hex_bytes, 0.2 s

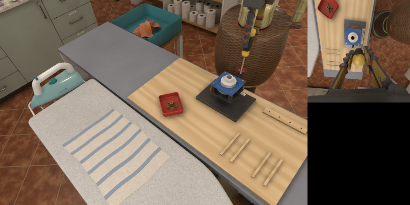R 264 441 639, 1 100 0, 59 0 80, 31. Camera 747, -9 75 66, 99 12 0

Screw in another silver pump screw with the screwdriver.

79B7E17FB8007F0285D5F
